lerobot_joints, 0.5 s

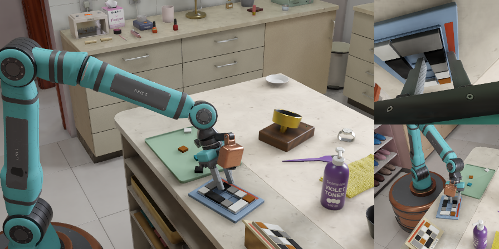R joints 46 4 109 -23 50 55, 488 -538 30, 1 -43 -90, 100 2 0, 35. Camera -371 -1311 849, 60 65 -47, 73 -69 -3
{"j1.pos": 46.1, "j2.pos": 4.3, "j3.pos": 109.0, "j4.pos": -22.5, "j5.pos": 49.7, "j6.pos": 55.1, "grip.pos": 32}

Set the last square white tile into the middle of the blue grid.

{"j1.pos": 42.9, "j2.pos": 1.7, "j3.pos": 109.3, "j4.pos": -20.9, "j5.pos": 50.9, "j6.pos": 51.4, "grip.pos": 32}
